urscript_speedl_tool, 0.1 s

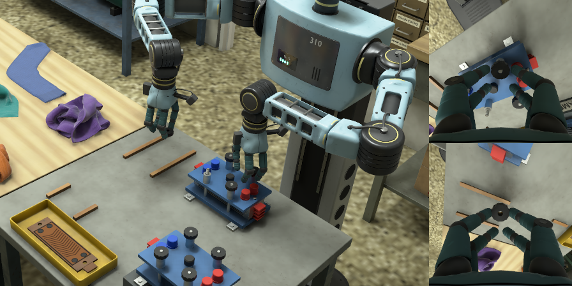R -51 979 1420, 0 100 1, -35 1 -94, 23, tips 18 -20 131, 19 20 131, -19 11 128, -19 -11 128. L 175 1015 1312, 0 100 0, 32 0 -95, 33, tips 19 24 131, 19 -25 131, -19 -24 131, -19 24 131. Base. Camera 1125, 5 58 81, 100 -9 0

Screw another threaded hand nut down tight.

speedl(in_tool([0.000, 0.000, 0.000, 0.00, 0.00, 0.00]), a=5) # right
rq_move(236) # right
set_thumb([0.000, 0.000, 0.000]) # right
set_index([0.000, -0.012, -0.001]) # right
set_middle([0.000, 0.000, 0.000]) # right
set_ring([0.000, 0.000, 0.000]) # right
speedl(in_tool([-0.007, 0.015, 0.002, -0.01, 0.00, -0.61]), a=5) # left
rq_move(202) # left
set_thumb([0.000, 0.000, 0.000]) # left
set_index([0.000, 0.000, 0.000]) # left
set_middle([0.000, 0.000, 0.000]) # left
set_ring([0.000, 0.000, 0.000]) # left
set_base([0.000, 0.000, 0.00])
